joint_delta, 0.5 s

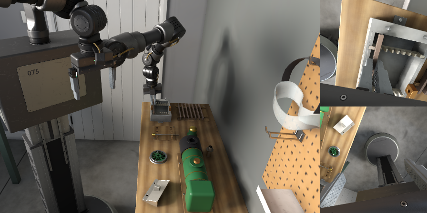R joints 144 -4 -91 107 -63 49 -147, 312 59 494, 0 0 -100, 0 -100 0, 110. L joints 9 100 -135 110 41 -10 37, -62 625 58, 9 8 -99, 62 77 12, 6. Torso joints 836. Base. Camera 944 -251 875, -62 57 -53, 65 76 6

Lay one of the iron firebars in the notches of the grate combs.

R500500500500500500500500 L502496507503488483499494 B500500500
